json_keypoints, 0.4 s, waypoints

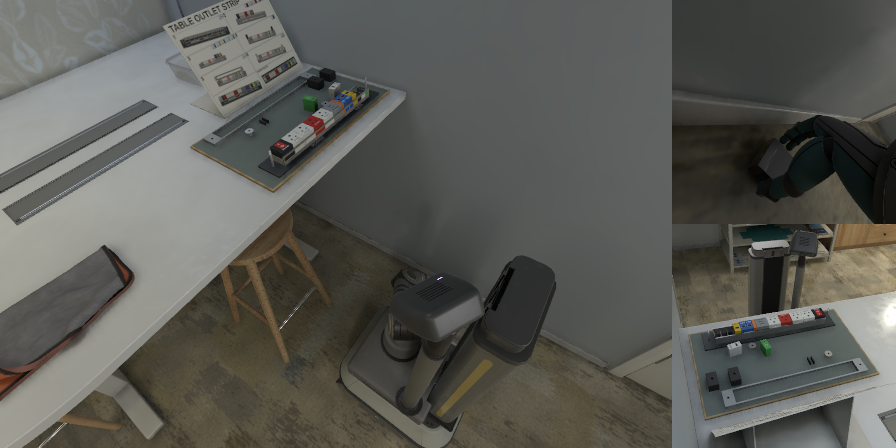R -25 -491 23, 0 -1 -100, -80 -61 0, 56, tips 13 5 105, 18 74 105, 3 74 105. Base. Camera -72 451 1607, 42 -48 -77, -80 -60 -6
{"arm": {"points": [-25.0, -489.9, 142.6, 5.7, -467.5, 22.5, -54.9, -513.6, 22.6], "thumb": [12.8, 4.9, 104.6], "index": [18.0, 73.7, 105.5], "middle": [3.2, 73.8, 105.4]}, "base": [0.0, 0.0, 0.000]}

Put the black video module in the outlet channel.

{"arm": {"points": [-24.9, -489.9, 138.0, 4.3, -468.5, 18.0, -53.6, -512.6, 18.1], "thumb": [12.8, 7.9, 104.6], "index": [18.0, 70.7, 105.5], "middle": [3.2, 70.8, 105.4]}, "base": [-0.4, 0.5, 0.000]}
